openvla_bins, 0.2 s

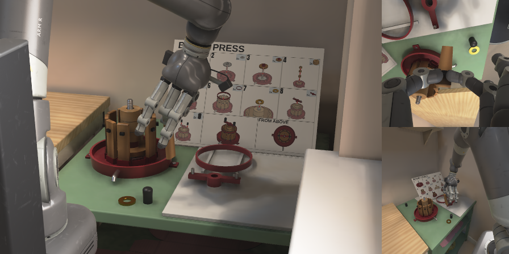R -42 -15 1463, -29 83 47, -45 32 -83, 4, tips 0 -17 158, 30 95 176, 0 11 160, -30 94 176. Base. Camera 683, 1 -93 -36

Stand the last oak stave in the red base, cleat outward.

109 122 142 133 168 150 0 128 128 128 128 128 128 128 128 128 128 128 128 128 128 128
